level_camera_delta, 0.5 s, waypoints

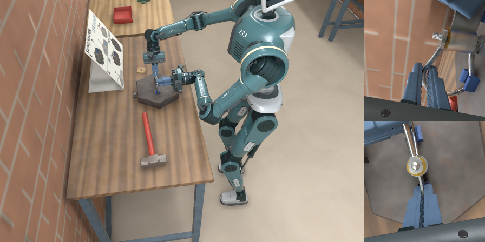R -140 1043 1260, 5 94 -33, -99 0 -15, 2. L -120 1018 1174, -98 0 -20, 1 100 -5, 9. Base. Camera 1138, 0 75 67, 100 0 0

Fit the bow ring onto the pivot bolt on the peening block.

R500500500500500500518 L500500500500500500491
